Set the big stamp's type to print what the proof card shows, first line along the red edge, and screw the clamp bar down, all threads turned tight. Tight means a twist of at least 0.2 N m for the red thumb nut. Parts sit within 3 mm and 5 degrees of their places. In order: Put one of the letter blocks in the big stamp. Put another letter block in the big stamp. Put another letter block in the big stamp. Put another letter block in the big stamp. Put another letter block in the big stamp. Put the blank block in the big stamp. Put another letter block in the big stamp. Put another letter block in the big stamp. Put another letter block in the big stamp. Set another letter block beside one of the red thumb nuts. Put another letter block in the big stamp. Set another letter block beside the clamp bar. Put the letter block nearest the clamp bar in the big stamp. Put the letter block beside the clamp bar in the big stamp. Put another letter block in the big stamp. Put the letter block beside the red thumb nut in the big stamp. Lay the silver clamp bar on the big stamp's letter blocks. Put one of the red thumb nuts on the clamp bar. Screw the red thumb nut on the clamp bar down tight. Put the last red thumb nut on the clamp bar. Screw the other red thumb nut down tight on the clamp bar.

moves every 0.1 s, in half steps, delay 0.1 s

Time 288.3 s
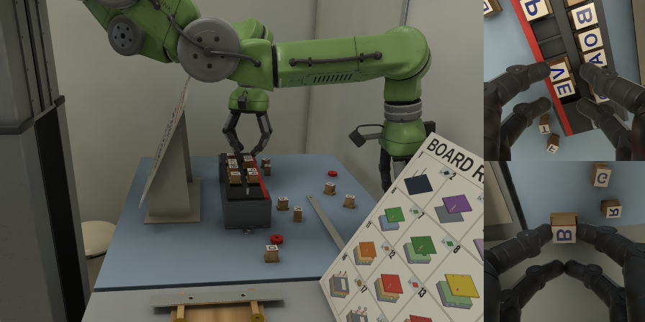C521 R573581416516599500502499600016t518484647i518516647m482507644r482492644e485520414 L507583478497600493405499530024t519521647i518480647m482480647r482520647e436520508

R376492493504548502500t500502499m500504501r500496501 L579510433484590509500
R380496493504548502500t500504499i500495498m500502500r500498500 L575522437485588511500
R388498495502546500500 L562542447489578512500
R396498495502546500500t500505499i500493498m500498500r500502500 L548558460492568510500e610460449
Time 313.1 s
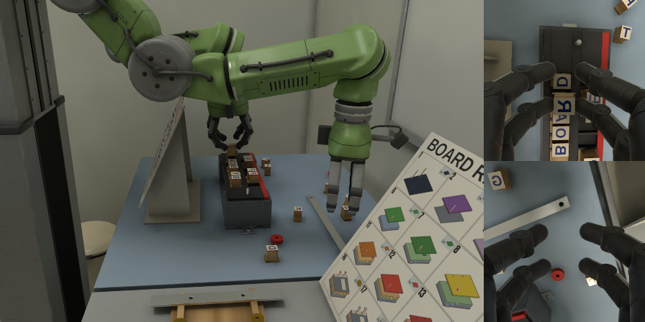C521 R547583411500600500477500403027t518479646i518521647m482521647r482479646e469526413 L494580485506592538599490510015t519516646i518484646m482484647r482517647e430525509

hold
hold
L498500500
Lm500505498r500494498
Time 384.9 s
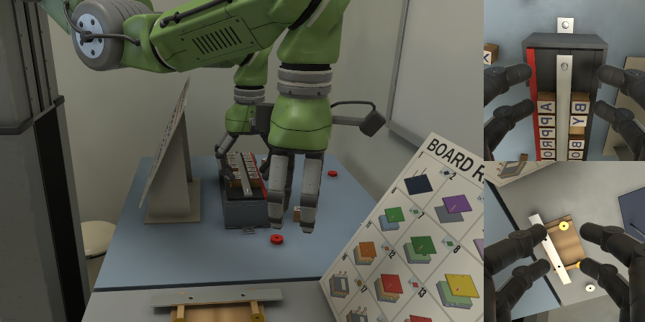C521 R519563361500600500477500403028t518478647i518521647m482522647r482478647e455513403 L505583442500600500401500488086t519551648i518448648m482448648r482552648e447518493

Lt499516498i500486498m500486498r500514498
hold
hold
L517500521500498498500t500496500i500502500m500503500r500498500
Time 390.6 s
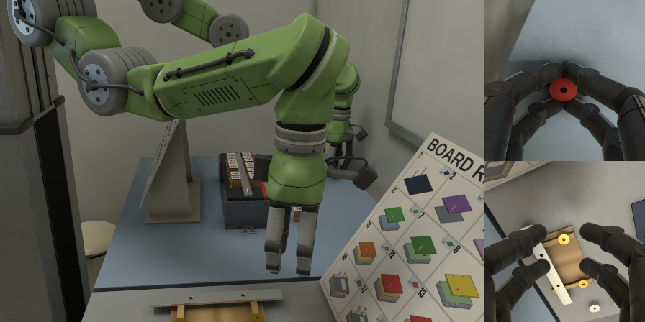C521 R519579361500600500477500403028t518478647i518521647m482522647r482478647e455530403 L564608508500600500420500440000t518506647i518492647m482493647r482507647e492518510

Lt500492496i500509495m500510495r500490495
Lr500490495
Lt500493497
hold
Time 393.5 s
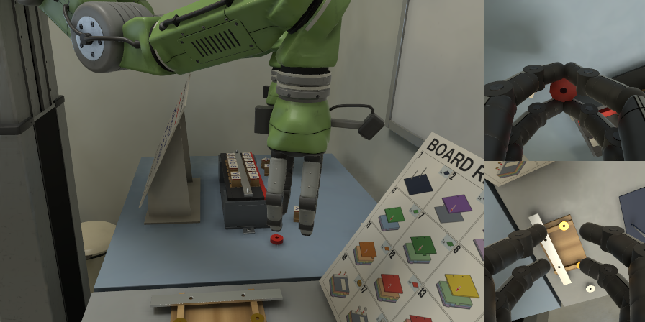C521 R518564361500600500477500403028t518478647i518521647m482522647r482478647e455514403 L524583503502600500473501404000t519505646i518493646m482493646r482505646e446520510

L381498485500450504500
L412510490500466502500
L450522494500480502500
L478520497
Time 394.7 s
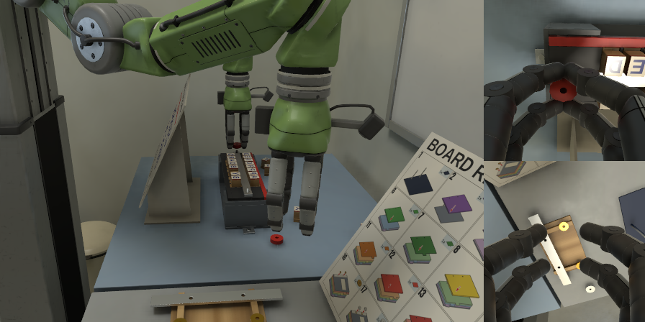C521 R519564361500600500477500403028t518478647i518521647m482522647r482478647e455515403 L498586499500600500511500401000t519505646i518493646m482493646r482505646e422521512

L498508502
hold
Lt500496498i500505497m500506497r500494497
hold
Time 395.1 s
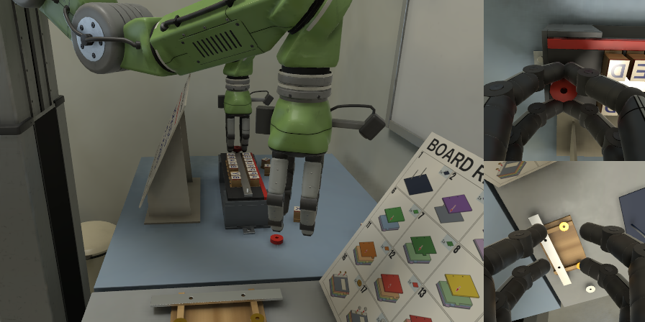C521 R519564361500600500477500403028t518478647i518521647m482522647r482478647e455514403 L498588499500600500511500401000t519505646i518493646m482493646r482505646e422521512

L498500502500498500500t500495498i500507497m500508497r500492497
Lr500492496
L498498500500508500500i500508497m500509496r500491496
L498500500500548500500t500494497
L498500502498590500500
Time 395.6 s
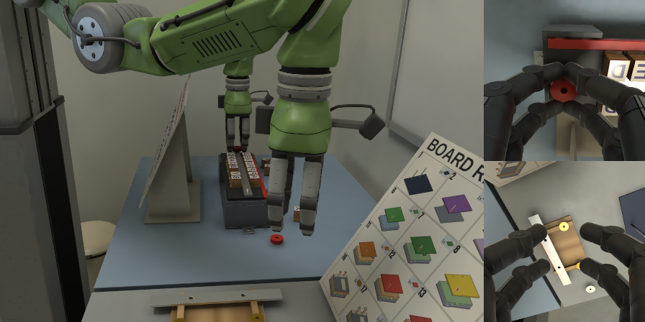C521 R519564361500600500477500403028t518478647i518521647m482522647r482478647e455514403 L498588499500600500506500400000t519505646i518493646m482494646r482505646e422521512

L498498502498612500500m500509496
L498498500500616500500t500493497i500510496m500510495r500489495
L500498500500618500500i500511495m500512495r500488494
L498500502500618500500t500492497i500512495r500487494
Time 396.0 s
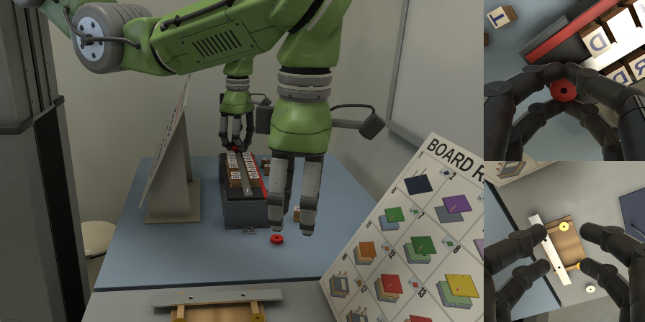C521 R519564362500600500477500403028t518478647i518521647m482522647r482478647e455514403 L498588499500600500433500425000t519504646i518493646m482494646r482505646e422523512

L498500502500618500500
L498500500500618500500t500492496m500512494
L498500500498618500500i500513494
L498500500498618500500
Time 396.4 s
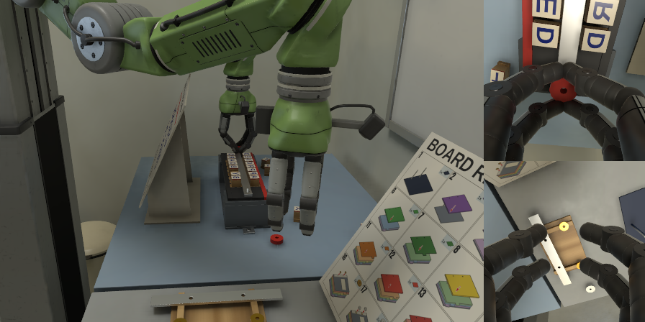C521 R519564361500600500477500403028t518478647i518521647m482522647r482478647e455514403 L498588499500600500400500490000t519504646i518493646m482494646r482505646e422525512

L498500500500618500500
L498500500500618500500m500512494
L498498500500616500500
L498500500500616500500
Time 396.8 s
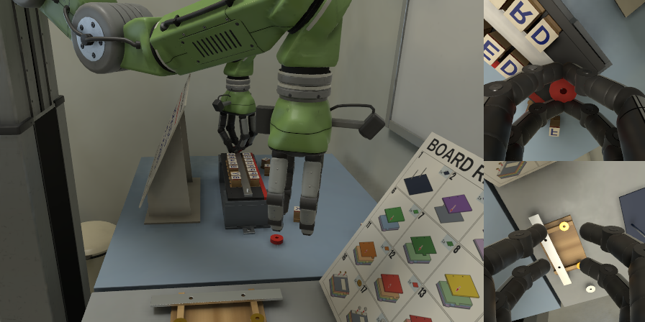C521 R519564362500600500477500403028t518478647i518521647m482522647r482478647e455514403 L498588499499600500427500568000t519504646i518493646m482494646r482506646e422526512

L498500500500618500500
L498498500500618500500
L498500500500618500500
L498500500500618500500
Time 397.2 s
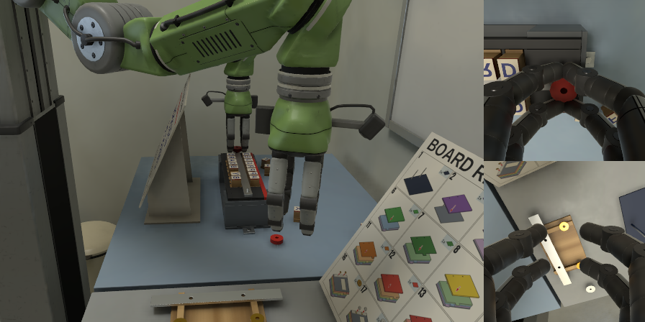C521 R519564362500600500477500403028t518478647i518521647m482522647r482478647e455514403 L498588499499600500502500600000t519504646i518493646m482494646r482506646e423528512

L498500500500618500500
L498500500500618500500
L498500500500618500500
L498500500500618500500
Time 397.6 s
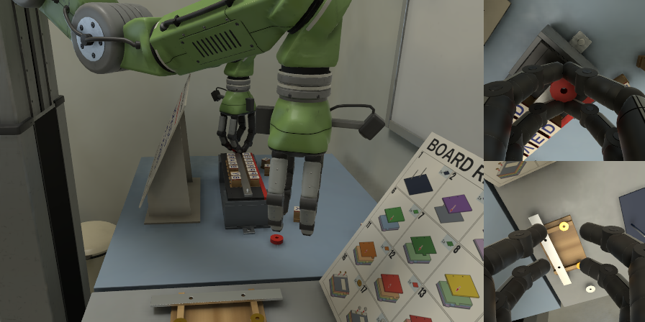C521 R519564361500600500477500403028t518478647i518521647m482522647r482478647e455514403 L498588499500600500576500565000t519504646i518493646m482494646r482506646e423530512

L496500502500618500500
L498498502500618500500
L498500502500618500500
L498500500500610500500
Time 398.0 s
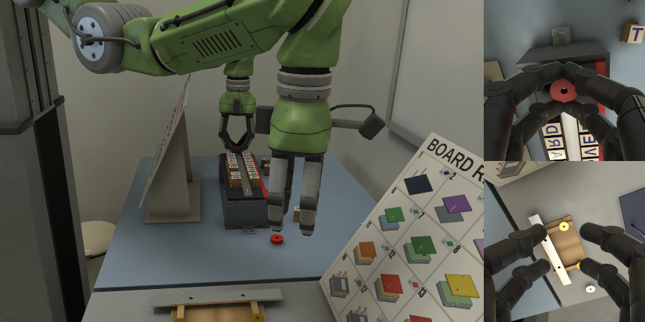C521 R519564361500600500477500403028t518478647i518521647m482522647r482478647e455514403 L498588499500600501597500476000t519504646i518493646m482494646r482506646e423532512

L498498502500570500500
L498500502498528500500
hold
Lt500495498i500509497m500508497r500490496
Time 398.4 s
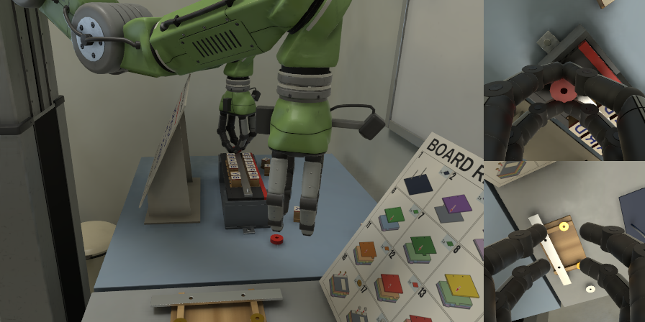C521 R519564361500600500477500403028t518478647i518521647m482522647r482478647e455514403 L498588499500600500578500438000t519504646i518493646m482494646r482506646e423532512

L498498502500492498500r500491496
L498498502500454498500t500499499i500505498m500504498r500495497
L498500502500412500500t500505500i500498499m500497499r500503499
L498498500500388500500t500509500i500493500m500492500r500508500
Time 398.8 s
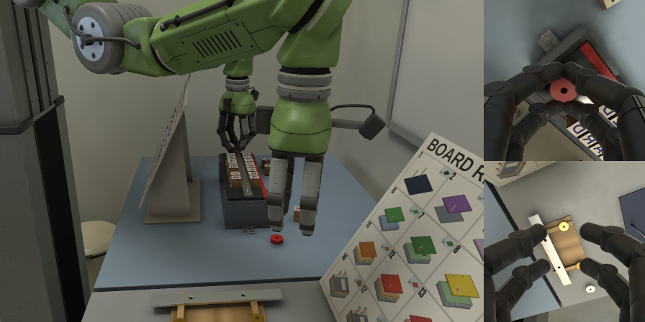C521 R519564361500600500477500403028t518478647i518521647m482522647r482478647e455514403 L498588499501600500586500448000t519505646i518493646m482494646r482506646e422532512

L498496500500384500500r500508501
L498496500500384500500t500505500
L498498502500382500500
L498500502500382500500
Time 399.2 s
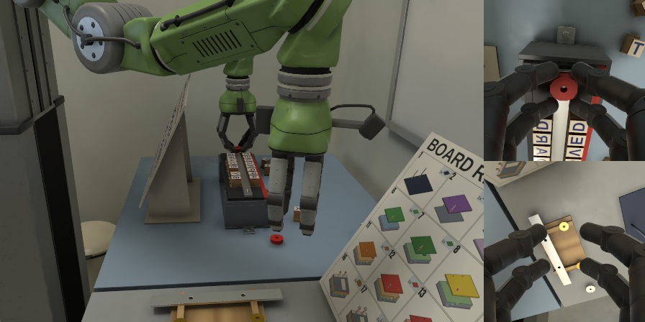C521 R519564362500600500477500403028t518478647i518521647m482522647r482478647e455514403 L498588499500600500593500537012t519514646i518486646m482486646r482514647e422529512

L498500500500384500500
L498500500500384500500
L498498502500384500500
L498498502500384500500
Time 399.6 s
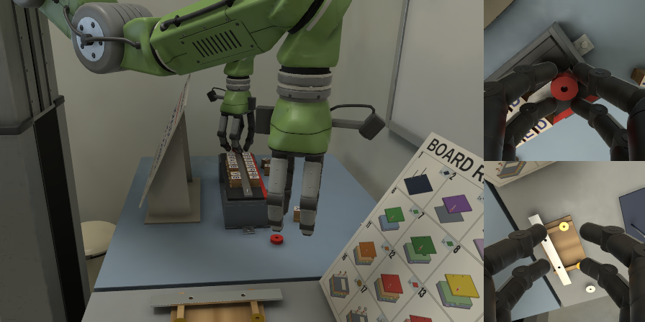C521 R519564361500600500477500403028t518478647i518521647m482522647r482478647e455514403 L498588499500600501544500590012t519514646i518486646m482486646r482514647e423528512

L498498500500384500500
L498500500500384500500
L498498500500384498500e498494500
L498498502500384498500
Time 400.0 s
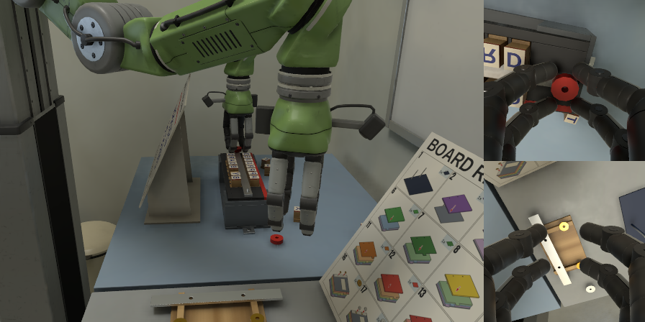C521 R519564361500600500477500403028t518478647i518521647m482522647r482478647e455514403 L498588499499600500463499593012t519514646i518486646m482486646r482514647e423525512

L498500502500384500500
L498500502498382500500
L496500502498384500500
L498498502500384500500
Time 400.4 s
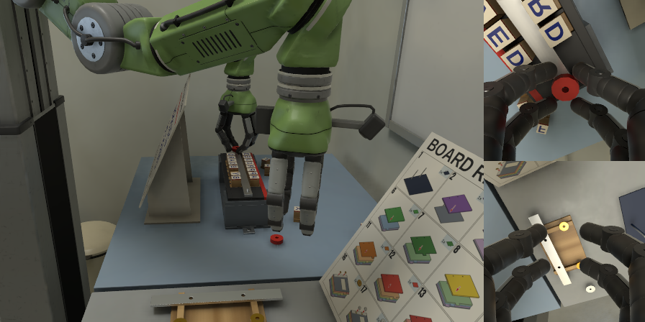C521 R519564361500600500477500403028t518478647i518521647m482522647r482478647e455514403 L498588499499600500403500524012t519514646i518486646m482486646r482514647e422523512

L498498500500384500500e498492500
L498498500500384498500
L498500500500384498500
L498500500500384500500
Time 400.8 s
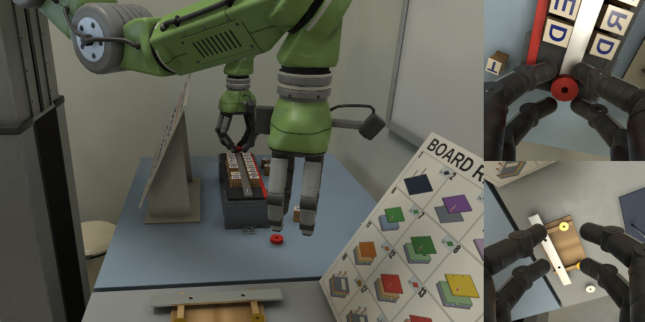C521 R519564361500600500477500403028t518478647i518521647m482522647r482478647e455514403 L498588499500600499412500453012t519514646i518486646m482486646r482514647e422521512

L498498500500384500500
L498498502500384500500
L498500502500382500500e500492500
L498502502500384500500
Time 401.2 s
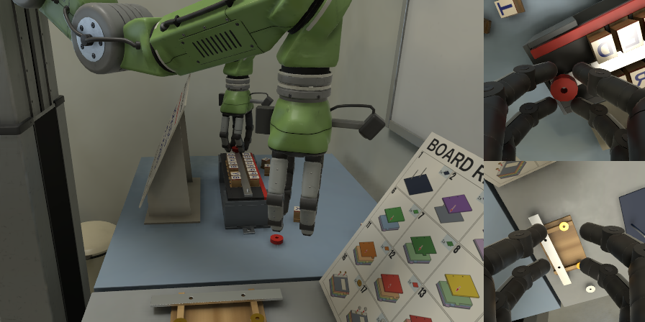C521 R519564361500600500477500403028t518478647i518521647m482522647r482478647e455514403 L498588499500600500475500403012t519514646i518486646m482486646r482514647e422518512

L496502500500392500500
L498502500500430500500
L498500500500472500500
hold
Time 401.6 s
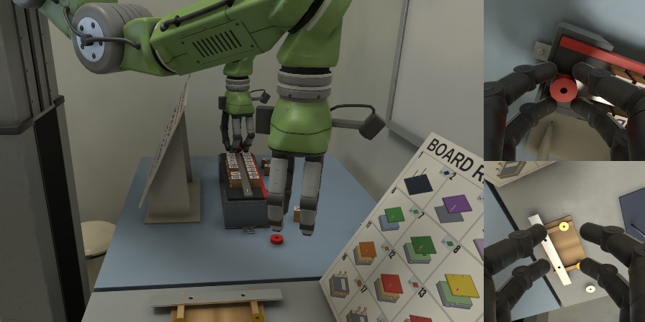C521 R519564361500600500477500403028t518478647i518521647m482522647r482478647e455514403 L498589499500600500546500411012t519514646i518486646m482486646r482514647e423516512

hold
Lt500498500i500502500m500502500r500497500
Lt500496500i500505500m500504500r500495500
Lm500504500r500494499
Lt500496500i500505500m500504500r500494499
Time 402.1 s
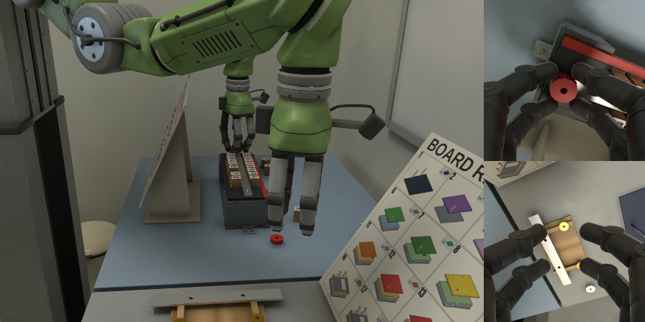C521 R519564361500600500477500403028t518478647i518521647m482522647r482478647e455514403 L498588499500600500546500411007t519511646i518488647m482488646r482511647e423516512

Lt500496500i500505500m500504500r500495500
Lt500496500i500505500m500504500r500496500
L498500502500508500500t500496500i500504500m500505500
L498500502500546498500t500499500i500503499m500503499r500497499
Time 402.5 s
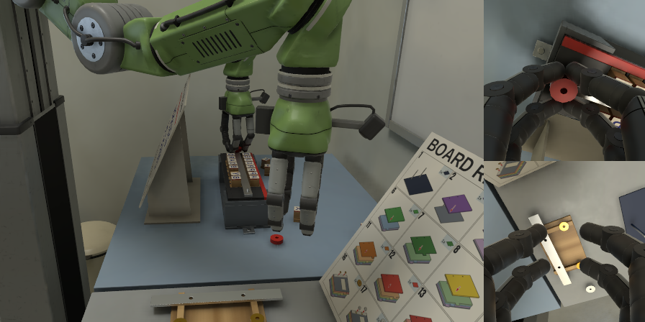C521 R519564361500600500477500403028t518478647i518521647m482522647r482478647e455514403 L498588499500600500546500411000t519507646i518493647m482492647r482506647e423516512

L498498502500588498500t500495498i500509496m500509496r500491496
L498498500500612500500t500491496i500514494m500513494r500486494
L500498500500616500500t500490496i500515493m500514494r500484493
Re500498500 L500500500500616500500m500513494e500518500
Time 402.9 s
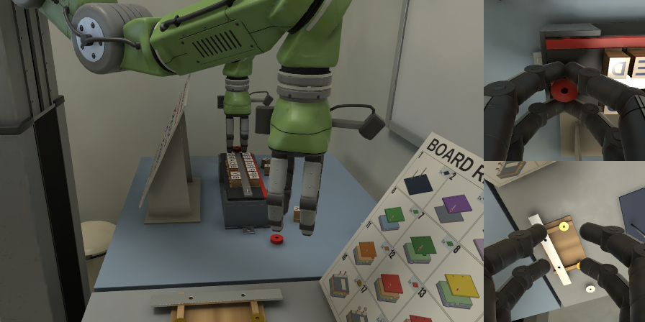C521 R519564361500600500477500403028t518478647i518521647m482522647r482478647e455514403 L498588499500600500485500401000t519505646i518494647m482494646r482506647e422518512

L498500502500616500500
L498498500500616500500i500515493
L498498500500618500500
L498500500500618500500
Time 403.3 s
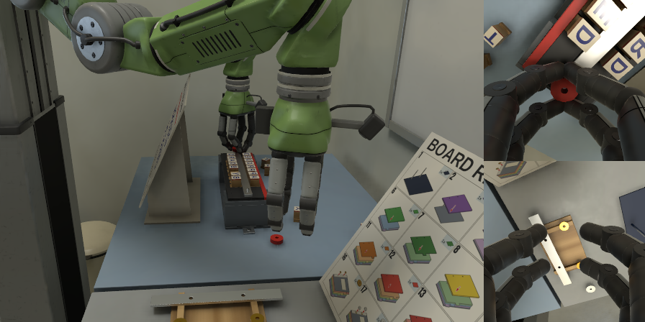C521 R519564362500600500477500403028t518478647i518521647m482522647r482478647e455514403 L498588499500600500417500444000t519505646i518494647m482494646r482505647e422521512

L498500502500616500500
L498498500500616500500
L498498500500616500500
L498498500500616500500
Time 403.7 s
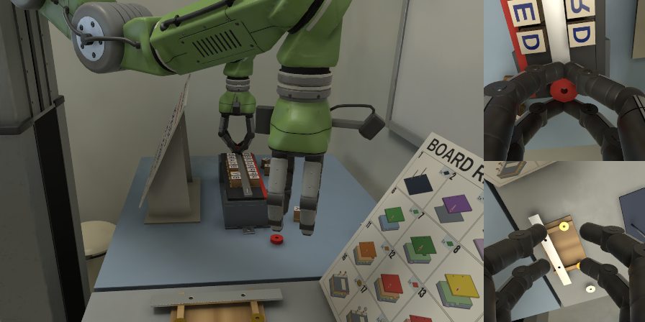C521 R519564362500600500477500403028t518478647i518521647m482522647r482478647e455514403 L498588499500600500403500525000t519505646i518494647m482494646r482505647e422523512

L498498502500616500500
L498500500500618500500
L498500500500618500500
L498498500500616500500m500513494
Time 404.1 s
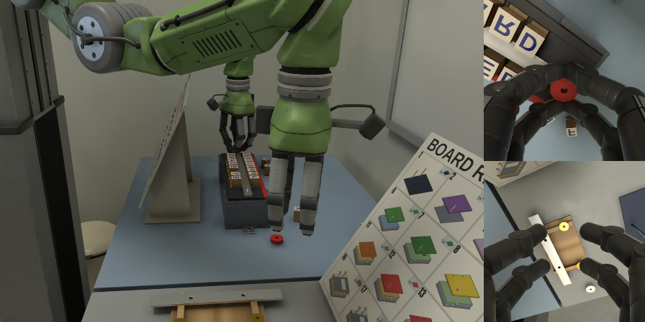C521 R519564361500600500477500403028t518478647i518521647m482522647r482478647e455514403 L498589499500600500454500589000t519505646i518494647m482494646r482505647e422525512

L498498502500616500500
L498498502500616500500
L498498500500616500500
L498500500502618500500
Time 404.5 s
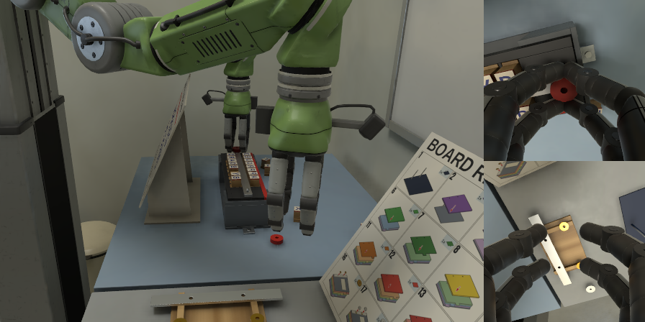C521 R519564362500600500477500403028t518478647i518521647m482522647r482478647e455514403 L498588499500600500525500597000t519505646i518494647m482494646r482505647e422527512

L498498502500618500500
L498498502500616500500
L498500502500616500500
L498498500500616500500
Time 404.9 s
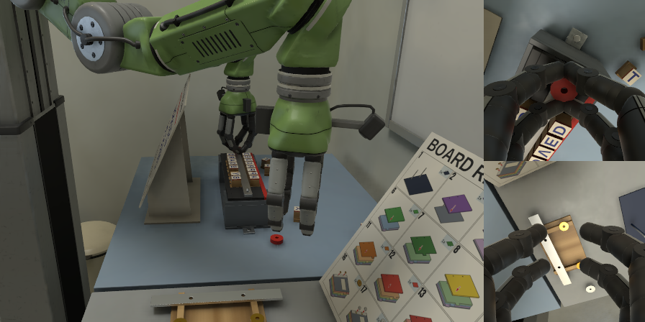C521 R519564361500600500477500403028t518478647i518521647m482522647r482478647e455514403 L498589499500600500593500537000t519505646i518494647m482494646r482505647e423529512

L496498500500616500500
L498498502500616498500
L498498502500610498500
L498498502500572500500
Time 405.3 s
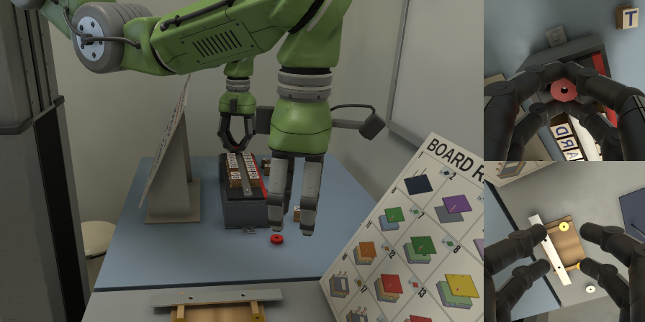C521 R519564361500600500477500403028t518478647i518521647m482522647r482478647e455514403 L498589499500600501594500466000t519505646i518494647m482494646r482505647e422530512

hold
hold
hold
L498498500500454500500t500493496i500513493m500511494r500487493
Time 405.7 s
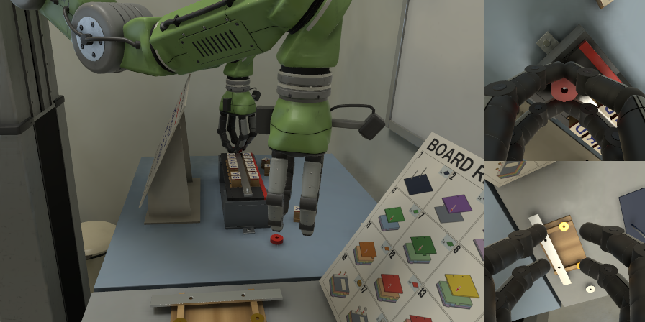C521 R519564361500600500477500403028t518478647i518521647m482522647r482478647e455514403 L498588499500600500578500438000t519505646i518494647m482494646r482505647e422531512

L498498500500408500500t500500498i500505496m500503497r500496496
L498498502500384500500t500507500i500495499m500495500r500506499
L496496502500384500500t499510501i500489501m500492500r500509500
L498496500500384498500
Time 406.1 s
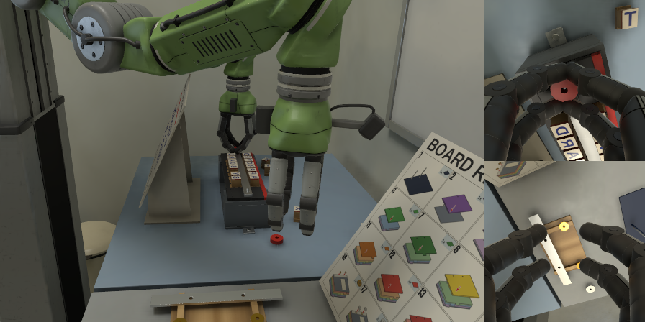C521 R519564362500600500477500403028t518478647i518521647m482522647r482478647e455514403 L498588499500600500600500496000t519509646i518494645m482491646r482507645e422529512

L498498500500384498500i500493501r500507501
L498500502500382500500i500498501m500498501r500503501
L498500502500382500500
L498498500500384500500
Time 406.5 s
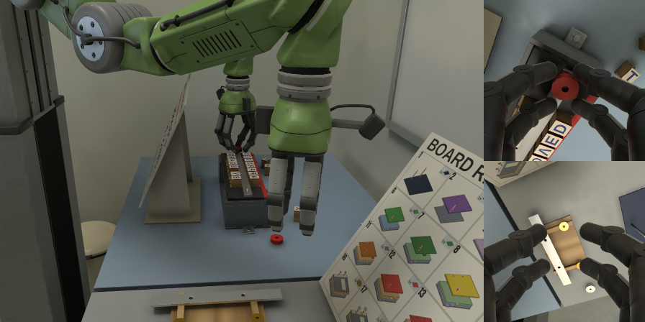C521 R519564361500600500477500403028t518478647i518521647m482522647r482478647e455514403 L498588499500600501570500572013t518515646i518485647m482485647r482515647e422527512

L498498500500384500500
L498500502500384500500r500499500
L498500502500384500500
L498498500500384500500
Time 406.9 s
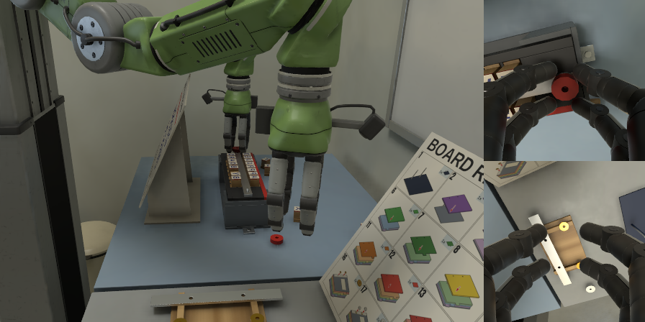C521 R519564361500600500477500403028t518478647i518521647m482522647r482478647e455514403 L498588499499600501494499600013t518515646i518486647m482485647r482515647e423524512

L498498500500384498500
L498500502500384498500
L498500502500382500500
L498498502498384500500
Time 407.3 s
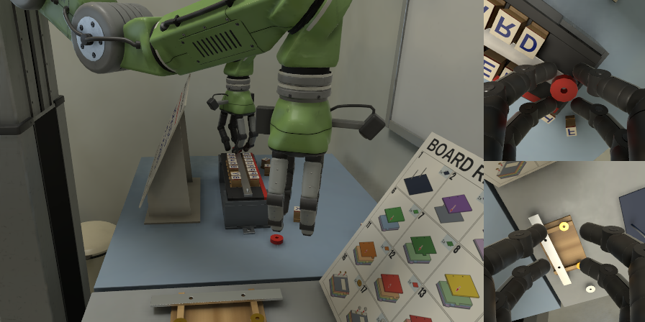C521 R519564361500600500477500403028t518478647i518521647m482522647r482478647e455514403 L498588499500600500422499562013t518515646i518486647m482485647r482514647e423521512

L498498500500384498500
L498500500500384500500
L498500500500384500500
L498498502500384500500
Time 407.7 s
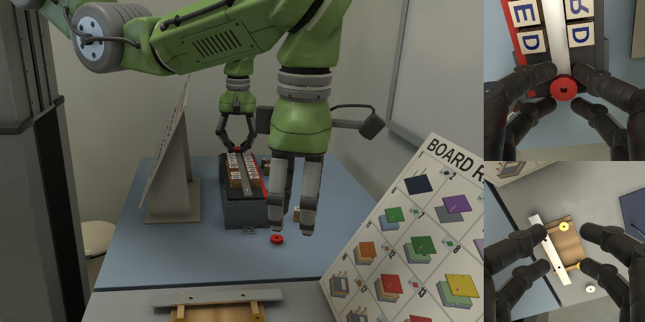C521 R519564361500600500477500403028t518478647i518521647m482522647r482478647e455514403 L498588499500600500400500494013t518515646i518486647m482485647r482514647e423519512

L496498502500384498500
L498498500500384498500
L498500500500382500500
L498500502500382500500
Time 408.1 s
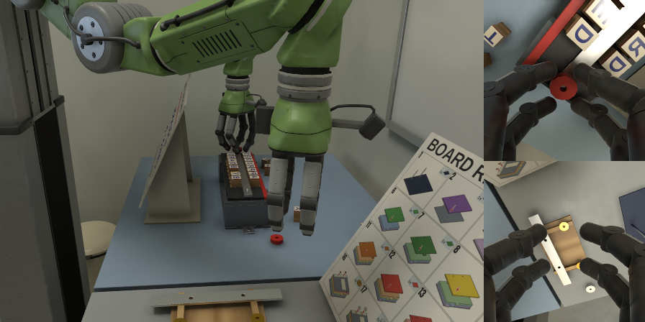C521 R519564361500600500477500403028t518478647i518521647m482522647r482478647e455514403 L498588499500600500438500422013t518515646i518486647m482485647r482514647e423516512

L498500502500384500500
L498500500500384500500
L498502500500392500500
L496502502500430498500
